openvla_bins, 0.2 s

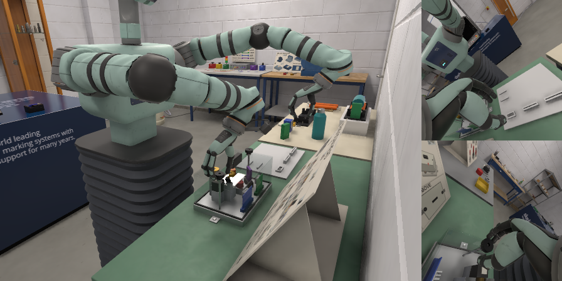R 26 87 714, 2 93 37, -85 21 -48, 35, tips 13 15 105, 20 63 105, 6 64 105. L 325 -94 950, 2 93 36, 98 6 -21, 35, tips 13 -15 104, 20 -63 106, 6 -63 105. Base. Camera 469, -2 -93 -36

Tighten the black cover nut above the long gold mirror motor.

128 128 128 126 50 98 111 128 128 128 128 128 128 128 128 128 128 128 128 128 128 128 110 128 128 128 128 128 128 128 128 128 128 128 128
